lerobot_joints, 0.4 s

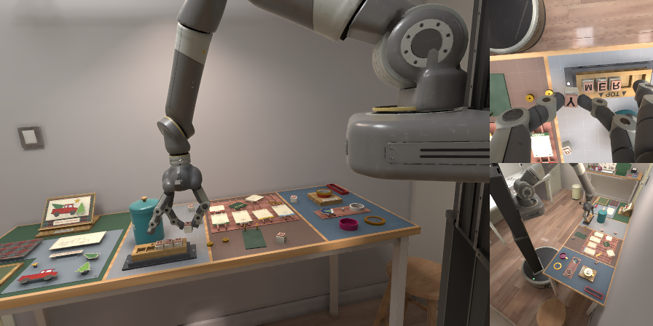R joints -4 54 -14 98 13 36 -58, 610 -59 106, -1 1 -100, 90 43 -1, 18, tips 0 -22 176, 30 101 174, 0 19 178, -30 100 174. Torso joints 864. Base. Camera 159 572 433, 37 -91 -21, -93 -36 -7
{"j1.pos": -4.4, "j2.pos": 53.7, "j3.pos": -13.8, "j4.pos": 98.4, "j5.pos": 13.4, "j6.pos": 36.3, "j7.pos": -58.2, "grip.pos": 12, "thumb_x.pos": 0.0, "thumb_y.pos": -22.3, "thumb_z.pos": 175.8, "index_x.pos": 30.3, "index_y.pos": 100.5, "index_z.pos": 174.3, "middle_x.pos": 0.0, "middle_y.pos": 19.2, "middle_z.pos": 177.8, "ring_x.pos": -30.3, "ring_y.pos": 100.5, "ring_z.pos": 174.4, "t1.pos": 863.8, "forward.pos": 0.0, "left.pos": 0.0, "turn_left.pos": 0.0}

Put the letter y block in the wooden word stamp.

{"j1.pos": -8.4, "j2.pos": 60.9, "j3.pos": -13.7, "j4.pos": 81.6, "j5.pos": 7.4, "j6.pos": 46.8, "j7.pos": -56.9, "grip.pos": 2, "thumb_x.pos": 0.0, "thumb_y.pos": -16.6, "thumb_z.pos": 173.9, "index_x.pos": 30.3, "index_y.pos": 100.4, "index_z.pos": 174.4, "middle_x.pos": 0.0, "middle_y.pos": 10.9, "middle_z.pos": 174.8, "ring_x.pos": -30.3, "ring_y.pos": 100.4, "ring_z.pos": 174.4, "t1.pos": 864.1, "forward.pos": 0.1, "left.pos": 0.0, "turn_left.pos": 0.0}
